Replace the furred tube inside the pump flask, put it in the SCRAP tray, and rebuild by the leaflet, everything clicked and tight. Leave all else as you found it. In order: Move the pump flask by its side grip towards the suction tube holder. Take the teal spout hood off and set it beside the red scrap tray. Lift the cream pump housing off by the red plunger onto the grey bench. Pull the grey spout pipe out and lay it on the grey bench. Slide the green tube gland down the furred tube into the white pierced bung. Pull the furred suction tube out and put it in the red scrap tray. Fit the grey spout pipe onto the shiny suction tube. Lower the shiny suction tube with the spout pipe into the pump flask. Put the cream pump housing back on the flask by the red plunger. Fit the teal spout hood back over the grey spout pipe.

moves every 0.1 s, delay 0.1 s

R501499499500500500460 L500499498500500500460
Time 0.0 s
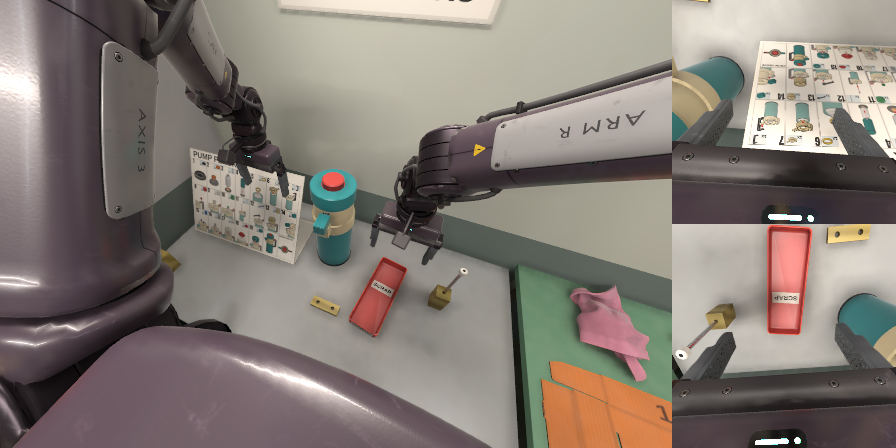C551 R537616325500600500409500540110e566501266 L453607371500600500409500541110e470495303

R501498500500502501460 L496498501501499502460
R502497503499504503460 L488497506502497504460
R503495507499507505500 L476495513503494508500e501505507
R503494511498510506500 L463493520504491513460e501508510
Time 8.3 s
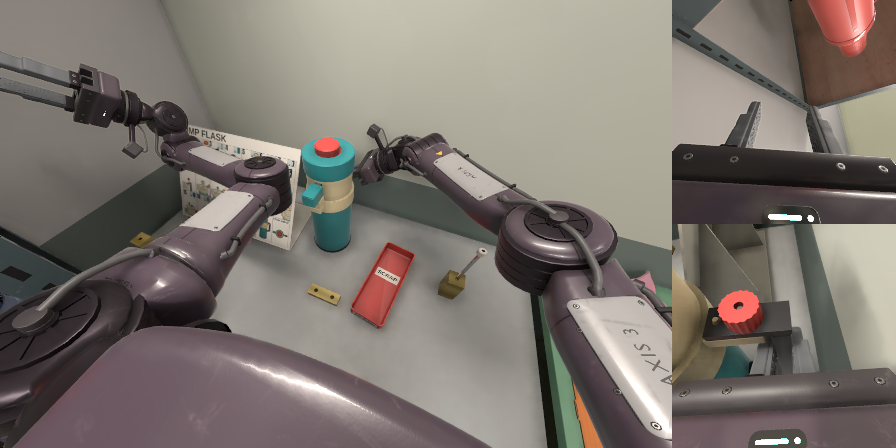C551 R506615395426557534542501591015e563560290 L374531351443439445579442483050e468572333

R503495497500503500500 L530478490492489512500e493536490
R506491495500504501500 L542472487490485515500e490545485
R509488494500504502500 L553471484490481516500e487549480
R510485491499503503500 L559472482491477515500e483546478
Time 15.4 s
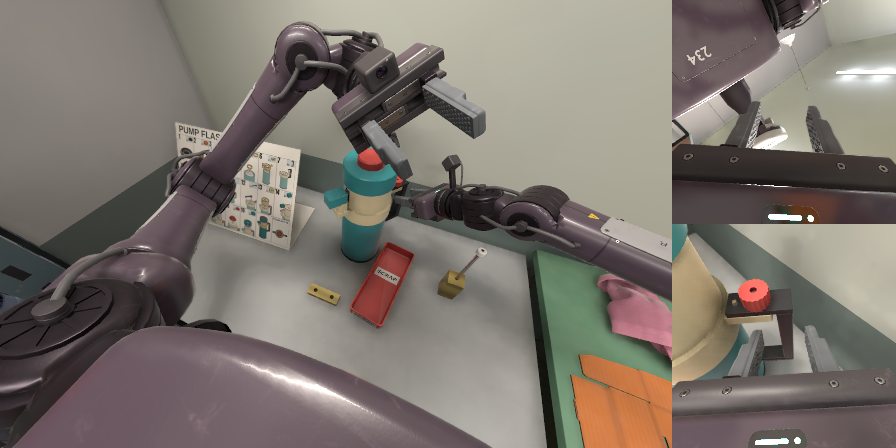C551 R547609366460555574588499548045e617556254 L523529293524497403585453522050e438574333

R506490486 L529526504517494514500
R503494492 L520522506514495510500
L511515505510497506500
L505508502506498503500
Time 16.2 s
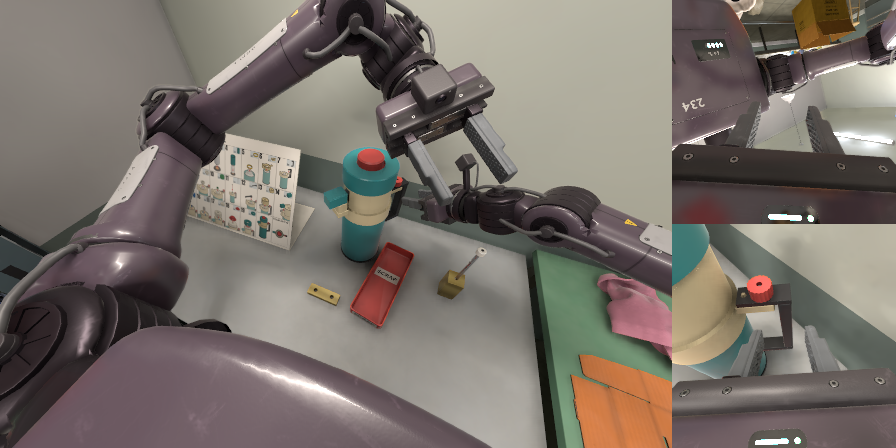C551 R550605361460555573588500548045e621554248 L535541296529527408592465519050e442547336

hold
hold
R499499500
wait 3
R499498499 L499498498
R499494499e499494503 L499495498e501492499
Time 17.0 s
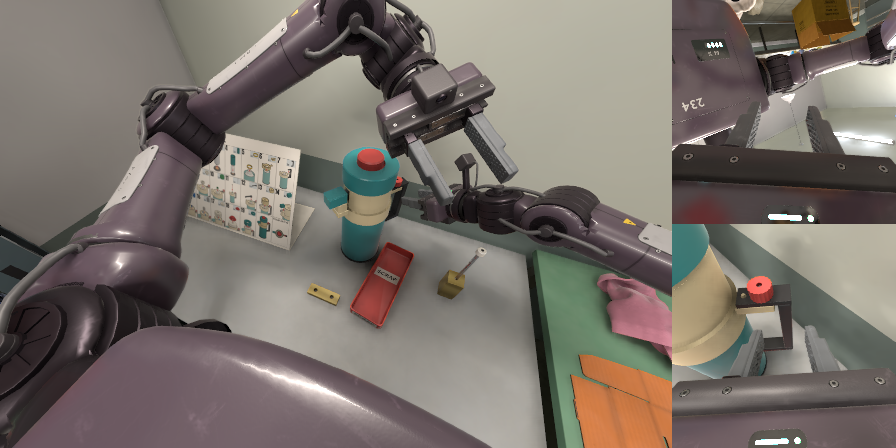C551 R549605361460555573588500548045e620554249 L535541296529527408592465519050e442547336

R499489499e499488503 L499490498e501487499
R499485499e499485502 L499485498e501482499
R499481499e499482502 L499481499e502478500
R500476499e499478502 L499476499e502474500
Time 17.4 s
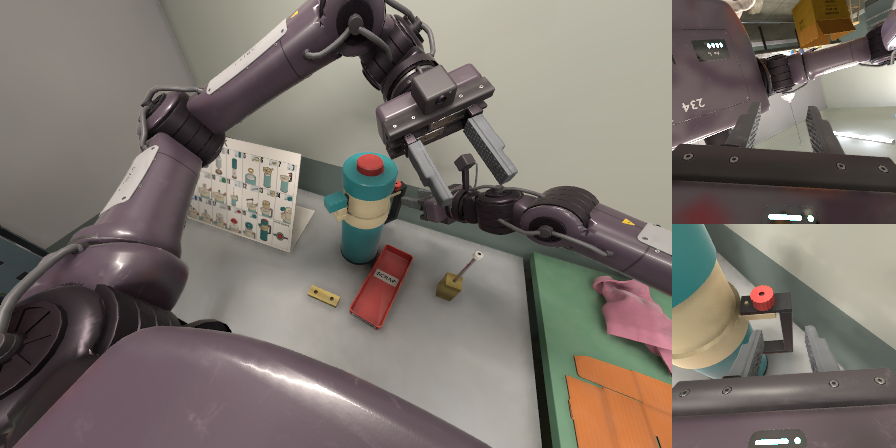C551 R549606361460555573588500548045e620554249 L535541296529527408592465519050e441548336

R500473499e499476502 L499473498e502472500
R500471499e499476502 L499471498e502472500
R499472499e499476502 L499473498e502473500
R499476499e499478502 L499477498e501474500
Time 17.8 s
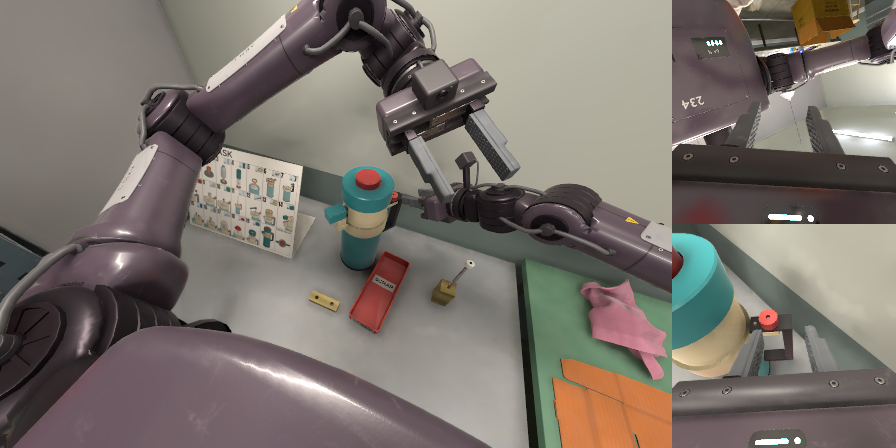C551 R549604361460555573588499548045e620553249 L535540296529527408592465518050e442547336

R499477499e499478502 L499477498e501475500
R500477499e499478502 L499477499e502475500
R500477499e499478502 L500477499e502475500
R499478499e499479502 L500478498e501475500
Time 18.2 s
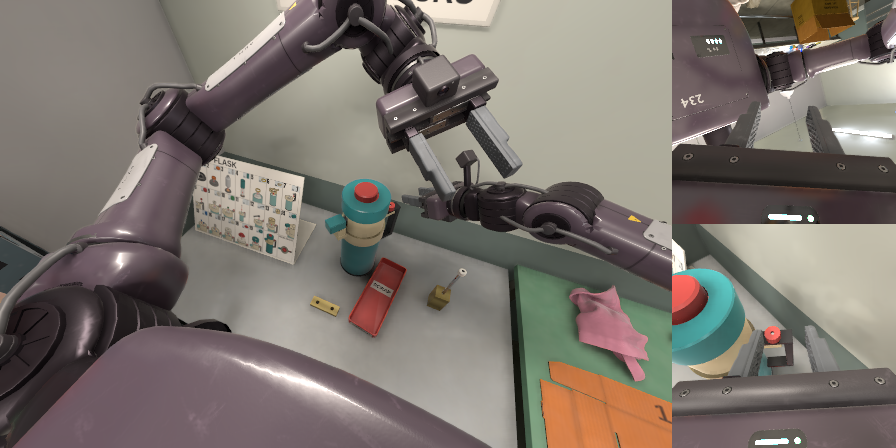C551 R549604361460555573588499548045e620553249 L535539296529527408592465518050e442547336

R499478499e499479502 L499478498e501475500
R499478499e499479502 L499478498e501475500
R500476498e499478502 L499477498e501475500
R500477499e499478502 L499478498e501475500
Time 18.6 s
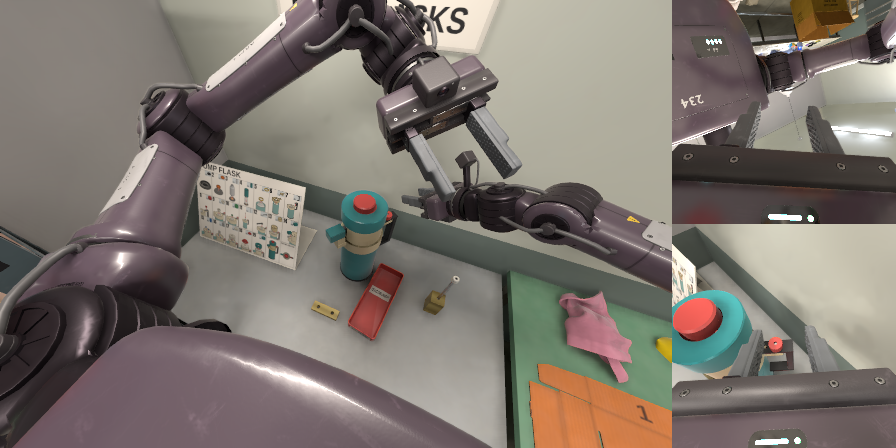C551 R549604361460555573588500548045e620553249 L535539296529527408592465519050e442547336

R499477499e499478503 L499478498e501475500
R499477499e499478503 L499477498e501474500
R499476499e499478502 L499476498e502474500
R499476499e499478502 L499477498e502474500
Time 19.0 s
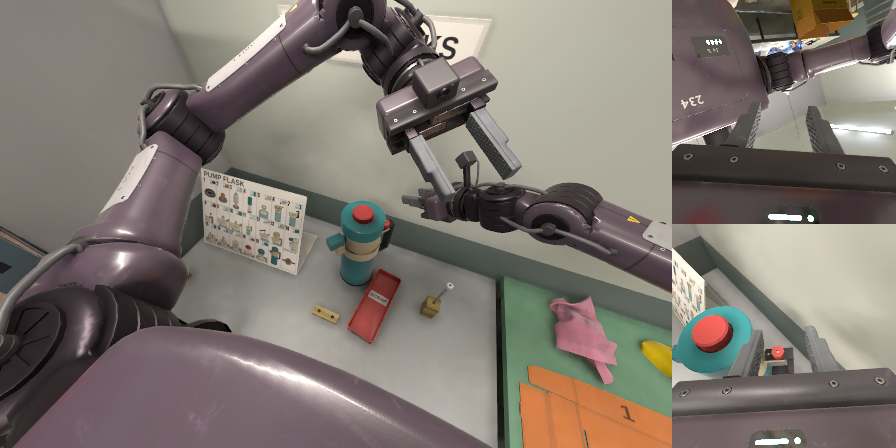C551 R549604361460555573588500548045e620553249 L535540296529527408592465519050e442547336

R499477498e499478502 L499478498e501475500
R500480498e499480502 L499480498e501476500
R500484499e499482503 L499484498e500478500
R500489499e498488503 L499490498e499485500
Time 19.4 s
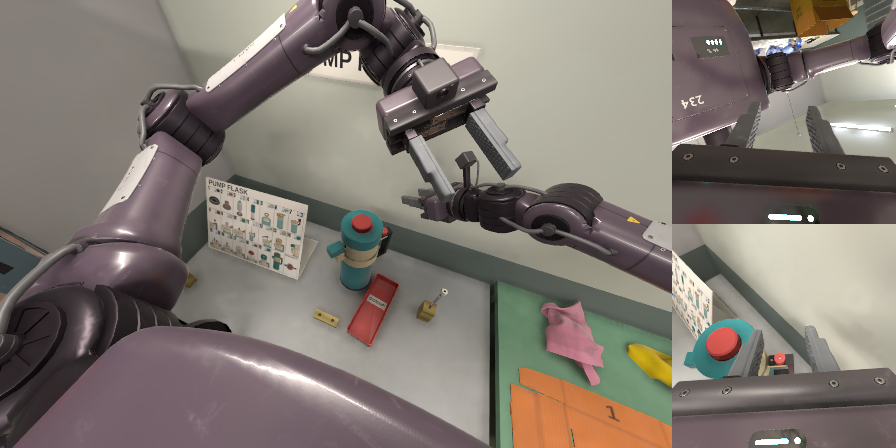C551 R549604361460555573587499548045e620553248 L535540296529527408592465519050e442547336

R499495499 L499495498
hold
hold
hold
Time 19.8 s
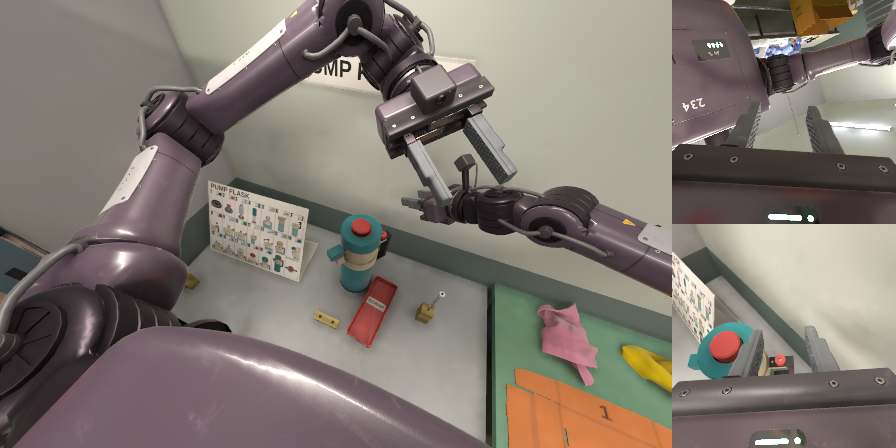C551 R549605361460555573588500548045e620554249 L535541296529527408592465519050e441548336

hold
R499498499500501500460 L500504500505500502500
R499498499500501500460 L500511503510500503500
R500499498500500500460 L498519506516502504500
